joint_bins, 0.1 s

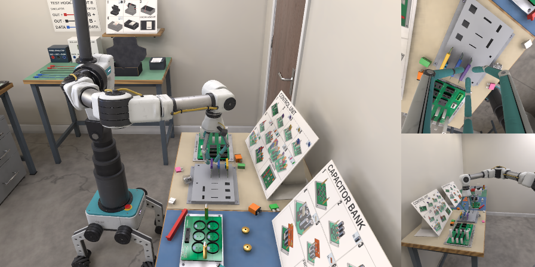R joints 110 50 -109 86 -79 86 30, 575 -261 85, -5 0 -100, -100 -6 5, 24, tips 0 -19 199, 16 9 199, -16 9 199. Torso joints 286. Base. Camera 653 -1262 799, -10 86 -51, 99 11 -2

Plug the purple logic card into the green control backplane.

126 128 128 128 127 126 128 35 128 128 128 128 128 128 128 128 128 128 128 128 128
